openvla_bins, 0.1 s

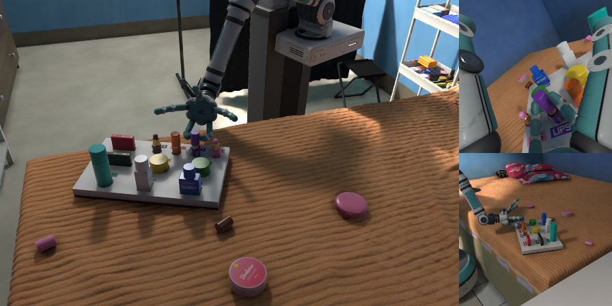R -99 -72 1164, -12 60 -79, -3 80 60, 107, tips 0 -119 127, 112 -36 129, 19 27 146, -19 26 146, -111 -36 129. Base. Camera 1398, 1 -81 -59

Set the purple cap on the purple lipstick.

128 131 130 128 128 128 166 128 128 128 128 128 128 128 128 128 128 128 128 128 128 128 128 128 128
